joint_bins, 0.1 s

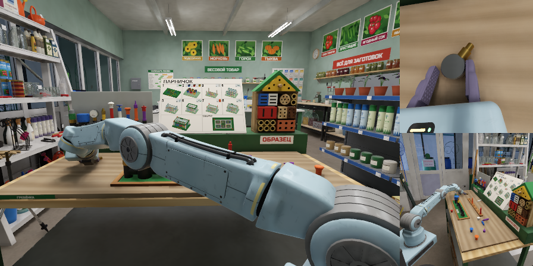R joints -9 75 1 27 -68 57 -124, 901 19 31, 64 -50 -58, -60 -80 2, 48. Torso joints 448. Base. Camera 42 324 288, 67 -72 -18, -73 -69 0

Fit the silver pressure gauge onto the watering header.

128 128 128 129 128 127 129 98 128 128 128 128
